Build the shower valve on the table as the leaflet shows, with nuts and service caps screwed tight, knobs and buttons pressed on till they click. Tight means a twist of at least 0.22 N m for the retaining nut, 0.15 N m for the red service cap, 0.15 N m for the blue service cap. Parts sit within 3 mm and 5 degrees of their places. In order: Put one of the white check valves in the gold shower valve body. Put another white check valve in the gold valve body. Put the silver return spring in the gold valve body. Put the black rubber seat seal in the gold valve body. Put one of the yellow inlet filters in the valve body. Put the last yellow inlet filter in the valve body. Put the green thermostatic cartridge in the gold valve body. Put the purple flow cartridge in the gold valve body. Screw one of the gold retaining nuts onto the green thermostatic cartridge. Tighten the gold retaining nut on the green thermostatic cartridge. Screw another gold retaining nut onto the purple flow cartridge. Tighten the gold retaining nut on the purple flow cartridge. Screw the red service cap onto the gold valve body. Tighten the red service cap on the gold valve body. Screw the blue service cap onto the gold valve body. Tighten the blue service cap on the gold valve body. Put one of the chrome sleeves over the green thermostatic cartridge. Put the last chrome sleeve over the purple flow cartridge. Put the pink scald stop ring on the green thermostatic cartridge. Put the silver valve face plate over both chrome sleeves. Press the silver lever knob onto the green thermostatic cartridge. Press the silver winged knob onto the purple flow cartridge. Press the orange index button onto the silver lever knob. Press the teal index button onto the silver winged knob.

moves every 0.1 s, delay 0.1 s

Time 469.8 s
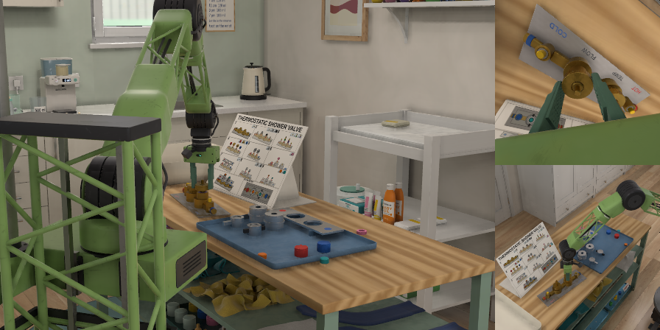C512 R462643836500600500405500530047e454502751

hold
hold
R500503500
R500506500
R500506500500504500500
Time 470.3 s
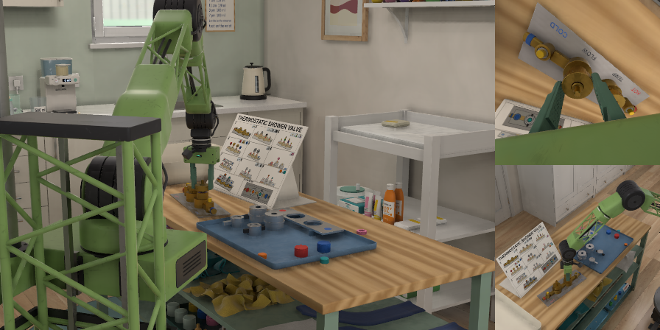C512 R462644836500600500404500529047e454503751

R500503500500508500500
R500501500500510500500
R500501500500510500500
R500501500500510500500
